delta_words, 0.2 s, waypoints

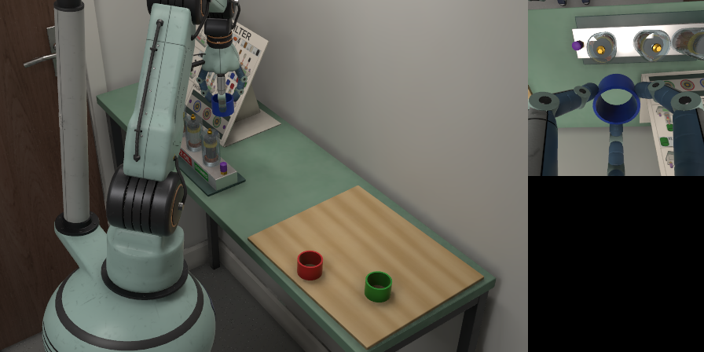R -109 949 1614, 1 100 -1, -4 1 100, 48, tips 0 -32 146, 29 16 146, -27 16 146. Base. Camera 1991, -1 59 81, 100 1 0

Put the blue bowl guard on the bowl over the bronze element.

R left 44 down 1 away 32 tipaway 0 close 15t500511496i487491495m512492496 B500500500
